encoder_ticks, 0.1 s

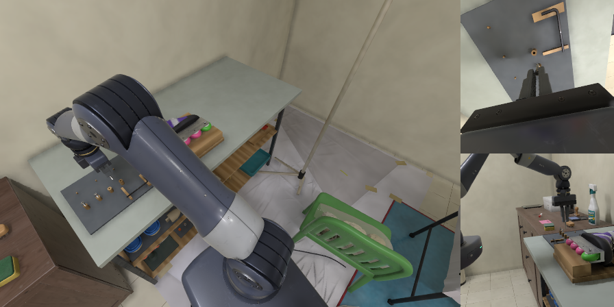R joints -26 52 62 1 65 101, 563 268 115, 1 -1 -100, -97 -25 -1, 9. Torso joints 511. Base. Camera -6 144 720, 52 -36 -77, -55 -83 1
1755,2642,2752,2055,2792,3196,9,511,0,0,2048

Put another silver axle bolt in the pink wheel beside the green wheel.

1799,2619,2783,2059,2786,3049,0,511,0,0,2048
